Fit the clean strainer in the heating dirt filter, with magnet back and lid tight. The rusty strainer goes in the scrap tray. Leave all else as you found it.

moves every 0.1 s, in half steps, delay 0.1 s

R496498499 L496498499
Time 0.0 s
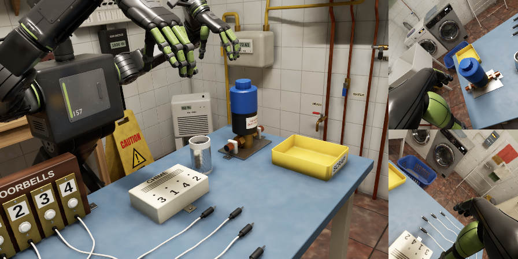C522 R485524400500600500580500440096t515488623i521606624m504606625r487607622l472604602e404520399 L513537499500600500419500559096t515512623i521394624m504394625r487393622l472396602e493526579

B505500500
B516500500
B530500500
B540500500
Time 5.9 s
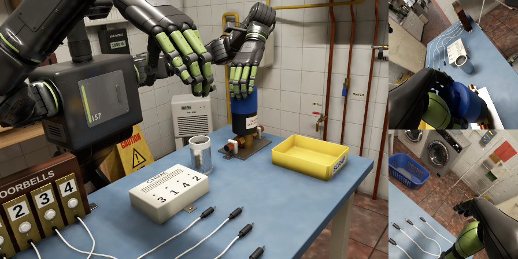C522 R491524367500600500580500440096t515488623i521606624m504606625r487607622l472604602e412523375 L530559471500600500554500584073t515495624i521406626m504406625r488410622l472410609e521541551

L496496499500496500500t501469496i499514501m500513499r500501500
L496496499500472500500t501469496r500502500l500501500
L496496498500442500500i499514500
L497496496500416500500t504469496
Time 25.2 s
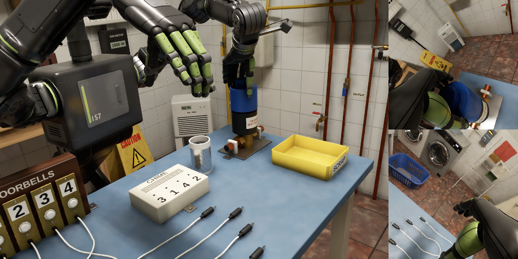C522 R491524367500600500580500440096t515488623i521606624m504606625r487607622l472604602e411523375 L531557470500600500517500401086t516495626i522394624m504395625r487399622l472402606e501498510

hold
hold
hold
hold
Lt499493500
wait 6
Lt499494500
hold
hold
Lt499494500
hold
Lt499495500
hold
hold
Lt499496500
hold
Lt500496500
hold
hold
Lt499496500
hold
Lt499497500
L499496504500502500500t500493501
L498498502500524500500t499497500
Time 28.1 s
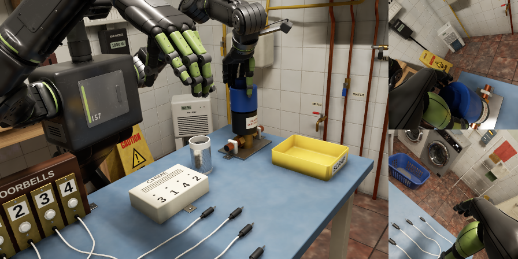C522 R491524367500600500580500440096t515488623i521606624m504606625r487607622l472604602e411523375 L531557470500600500517500401087t516497625i522394624m504395625r487399622l472402606e501498510

L498498500500552500500t500493501
L496498501500580500500t499496500
L496498501500600500500e492474549
L496498503500610500500t498496500
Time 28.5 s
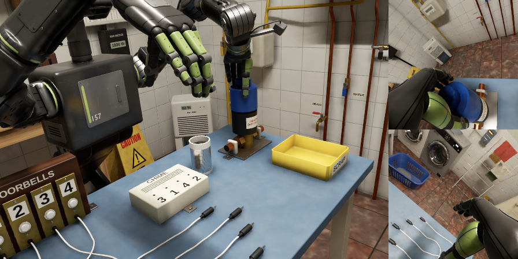C522 R491524367500600500580500440096t515488623i521606624m504606625r487607622l472604602e411523375 L531557470500600500482500402086t517495626i522394624m504395625r487399622l472402606e501496514

L496498503500612500500
L498498504500612502500e505500591
L497498506500612502500e521524603
L497498506500612500500
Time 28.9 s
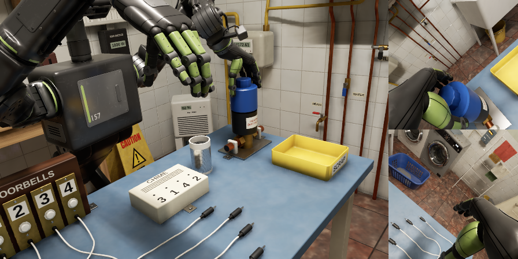C522 R491524367500600500580500440096t515488623i521606624m504606625r487607622l472604602e411523375 L530557469500600500415500447085t517495625i522394624m504395625r487399622l472402606e501493530

L499498506498610500500
L499496506498612500500
L499496508500612500500
L501498506500608500500t497496500e512572582
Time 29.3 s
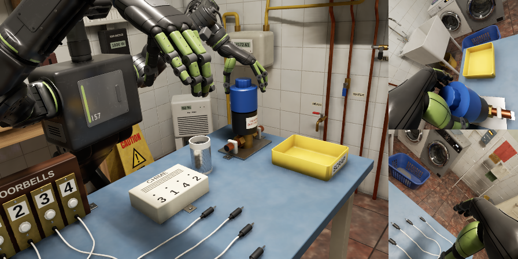C522 R491524367500600500580500440096t515488623i521606624m504606625r487607622l472604602e412523375 L529557470500600500404500527086t517495625i522394624m504395625r487399622l472402606e507504553

L501498504498602502500
L499496504498598502500
L500496502498594500500e520562517
L500496502498594500500e531570496
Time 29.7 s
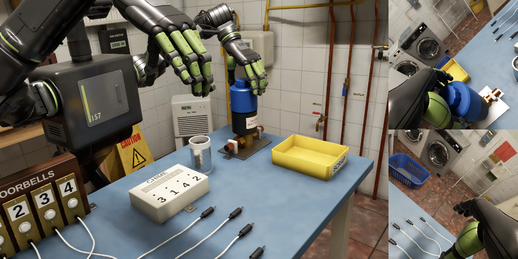C522 R491524367500600500580500440096t515488623i521606624m504606625r487607622l472604602e412523375 L529557471500600501449499586084t515494625i522394624m504395625r487399622l472402606e509518566

L502498502498600502500t499497500e536566474
L502498502498604502500
L498498500498594502500
L496498498498576502500t499497500
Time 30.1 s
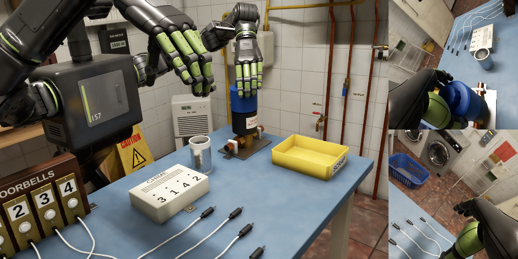C522 R491524367500600500580500440096t515488623i521606624m504606625r487607622l472604602e412523375 L530557472500600501510499600084t515494625i522394624m504395625r487399622l472402606e516530562

L497498496498544500500
Lt500497500
Lt500497500
hold
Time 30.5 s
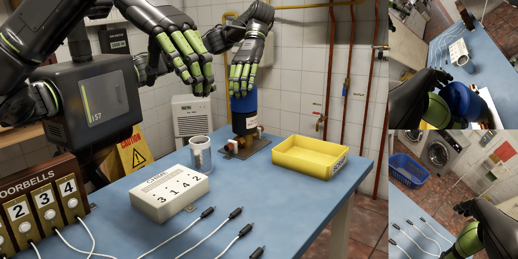C522 R491524367500600500580500440096t515488623i521606624m504606625r487607622l472604602e412523375 L530557472500600500552500586085t516495625i522394624m504395625r487399622l472402606e519531555

Lt500498500
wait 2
Lt500493501
Lt499501500i499517501m500513500r501512500l501510504
Lt499503500i499518502
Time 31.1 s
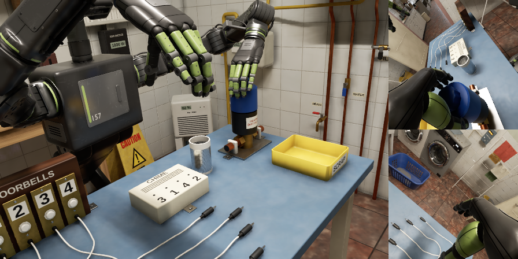C522 R491524367500600500580500440096t515488623i521606624m504606625r487607622l472604602e412523375 L530557472500600500552500586085t516496625i522395624m504395625r487399622l472402606e519531555

Lt499504499i499515501m500513500r500511500l501511503
Lt500503499i499500500m500513500r500511500l500505500
Lt500497500i500503500m500501500r500502500l500499500
L499498504t500483501i500508501m500501500r500499500
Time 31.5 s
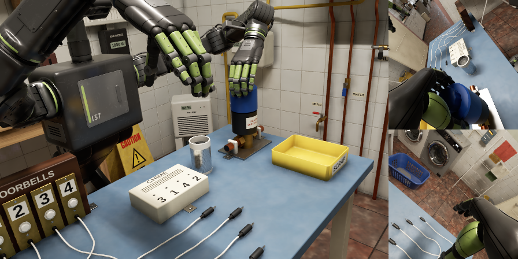C522 R491524367500600500580500440096t515488623i521606624m504606625r487607622l472604602e411523375 L530557471500600500552500585076t516500624i521408625m504410625r488415622l473415609e519531555

Lt500471499i500515500m500503500
Lt501469498i499517500m500507500r500503500
L498498502500486500500i499519499m500510499l500501500
L498498500500458500500i499520499m501511499
